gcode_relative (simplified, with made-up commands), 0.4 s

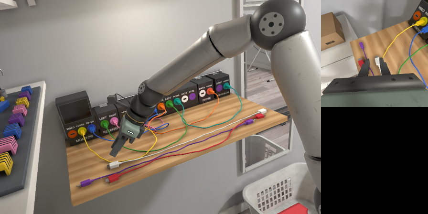R 605 193 74, 40 52 -76, 79 -62 0, 29. Base. Camera -17 473 482, 72 -57 -40, -66 -73 -15

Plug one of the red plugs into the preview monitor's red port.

G91 G1 X-25.8 Y24.2 Z-8.9 A5.8 B-4.6 C13.6 S28.7
